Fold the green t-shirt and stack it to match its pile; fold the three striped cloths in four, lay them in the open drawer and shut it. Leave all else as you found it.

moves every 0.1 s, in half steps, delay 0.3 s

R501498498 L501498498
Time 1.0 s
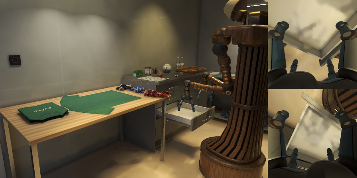C514 R715660807500600500416500446195t500390679i609500679m500609679r391500679e788622741 L647675756500600500584500554195t500610679i610500679m500390679r390500679e735609700

hold
R500492497e499494502 L501492498e497494500
R498484499e499486502 L498486499e497486500
R500478500e499478502 L498480499e497480500
R501474498e500474500 L501474498e499474502
R500468497e500468500 L501468498e500468500
R501462498e499462502 L501462498e497462500
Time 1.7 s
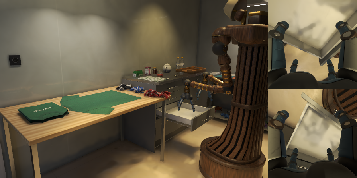C514 R715658807500600500416500446195t500390679i609500679m500609679r391500679e788621741 L647673756500600500584500554195t500610679i610500679m500390679r390500679e735608700

R501456498e499460502 L500456497e497460500
R500452497e496460502 L500452497e499460502
R498448499e495460504 L501450498e499460502
R500452500e498460503 L500452500e497460500
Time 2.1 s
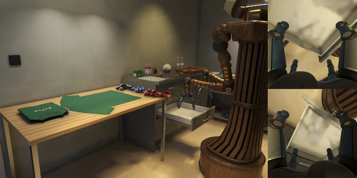C514 R715651807500600500416500446195t500390679i609500679m500609679r391500679e788614741 L647666756500600500584500554195t500610679i610500679m500390679r390500679e735601700

R501460498e499460502 L500458500e497460500
R501462498e500460500 L501462498e497460500
R501456498e499460502 L501458498e497460500
R500458497e499460502 L500460497e497460500
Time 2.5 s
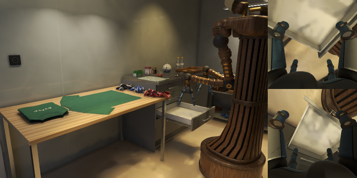C514 R715640807500600500416500446195t500390679i609500679m500609679r391500679e788604741 L647655756500600500584500554195t500610679i610500679m500390679r390500679e735591700

R498460499e497460500 L500460497e497460500
R498458499e497460500 L501458498e499460502
R501460498e499460502 L500460500e499460502
R501458498e499460502 L500460500e497462500
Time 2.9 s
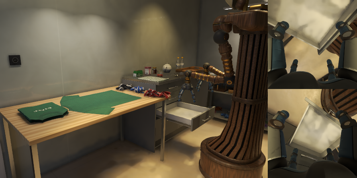C514 R715631807500600500416500446195t500390679i609500679m500609679r391500679e788595741 L647646756500600500584500554195t500610679i610500679m500390679r390500679e735582700

R501458498e499460502 L501458498e497462500
R500460497e499460502 L500460497e499460502
R500462497e500460500 L500462497e499460502
R501458498e499460502 L501458498e497460500
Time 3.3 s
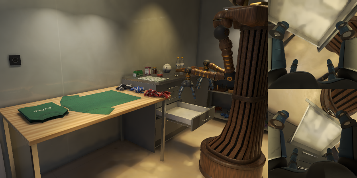C514 R715622807500600500416500446195t500390679i609500679m500609679r391500679e788586741 L647638756500600500584500554195t500610679i610500679m500390679r390500679e735573700

R501458498e499460502 L501458498e498460499
R500460497e499460502 L500460497e497460500
R500462497e499460502 L500462497e497460500
R500458497e499460502 L501458498e497460500
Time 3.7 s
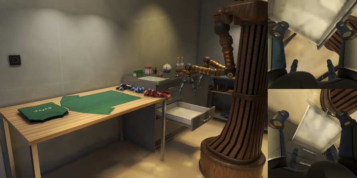C514 R715613807500600500416500446195t500390679i609500679m500609679r391500679e788577741 L647628756500600500584500554195t500610679i610500679m500390679r390500679e735564700

R501456498e497460500 L501458498e497460500
R501458498e497460500 L501460498e497460500
R501458498e498460503 L500458497e497460500
R500460497e499460502 L500458497e497460500
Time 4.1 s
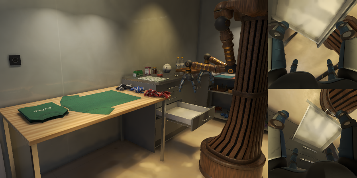C514 R715604807500600500416500446195t500390679i609500679m500609679r391500679e788568741 L647619756500600500584500554195t500610679i610500679m500390679r390500679e735555700

R498458499e498460503 L501458498e499460502
R501460498e499460502 L501460498e499460502
R500458497e499460502 L500460497e497460500
R501458498e499460502 L500460497e497460500
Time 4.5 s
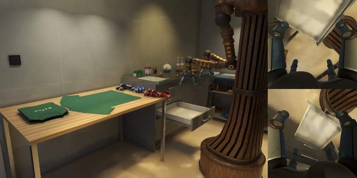C514 R715595807500600500416500446195t500390679i609500679m500609679r391500679e788559741 L647610756500600500584500554195t500610679i610500679m500390679r390500679e735546700

R500458497e499460502 L501458498e497460500
R501458498e499460502 L501456498e497460500
R501458498e497460500 L501458498e497460500
R500458497e497460500 L500460497e497460500
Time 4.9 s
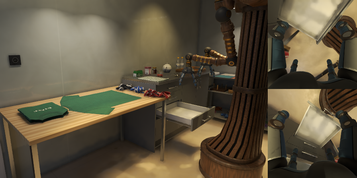C514 R715586807500600500416500446195t500390679i609500679m500609679r391500679e788550741 L647601756500600500584500554195t500610679i610500679m500390679r390500679e735537700

R500460497e499460502 L500460497e497460500
R500460497e499460502 L500460497e497460500
R501460498e499460502 L501460498e497460500
R501456498e498460503 L501458498e499460502
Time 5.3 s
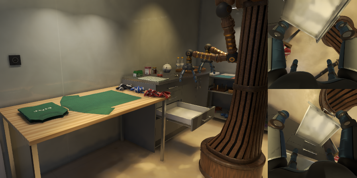C514 R715577807500600500416500446195t500390679i609500679m500609679r391500679e788541741 L647592756500600500584500554195t500610679i610500679m500390679r390500679e735528700

R500458497e499460502 L501458498e499460502
R500464497e500460500 L500464497e497460500
R501470498e501460498 L500470497e497460500
R501476498e500468500 L500476497e497470500
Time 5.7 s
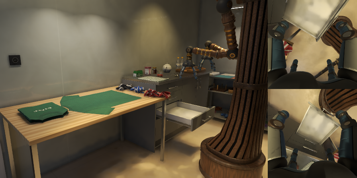C514 R715568807500600500416500446195t500390679i609500679m500609679r391500679e788532741 L647583756500600500584500554195t500610679i610500679m500390679r390500679e735519700

R500482497e499480502 L501482498e497482500
R500488497e499490502 L501488498e497492500
hold
hold
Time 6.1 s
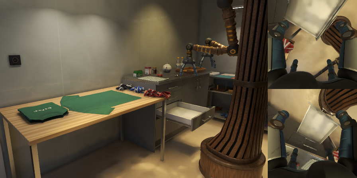C514 R715561807500600500416500446195t500390679i609500679m500609679r391500679e788523741 L647576756500600500584500554195t500610679i610500679m500390679r390500679e735510700

L500498497
hold
L501498496500502500500
L502500494500504500500
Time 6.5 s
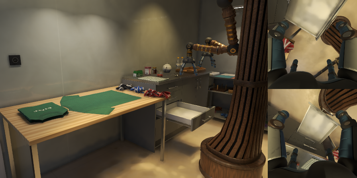C514 R715560807500600500416500446195t500390679i609500679m500609679r391500679e788522741 L647575756500600500584500554195t500610679i610500679m500390679r390500679e735509700

L503502492500504500500
L504502491498506499500
L507504490498510499500
L506504487498512499500
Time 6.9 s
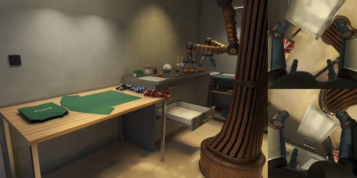C514 R715560807500600500416500446195t500390679i609500679m500609679r391500679e788522741 L648575756500600500585500553195t500610679i610500679m500390679r390500679e735509700

L508504486498514499500e494508481
L507506483498516499500e492510477
L508506481498518499500e492508477
L508506481497520498500e492508477
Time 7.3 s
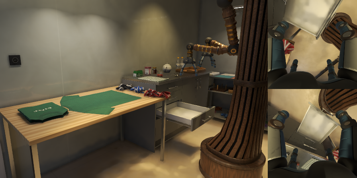C514 R715560807500600500416500446195t500390679i609500679m500609679r391500679e788522741 L649576754501600499589500546195t500610679i610500679m500390679r390500679e735510698

L507508480497522498500e489510475
L505508479497522498500e487510474
L505506479497524498500e487510474
L503506478497526498500e485510472
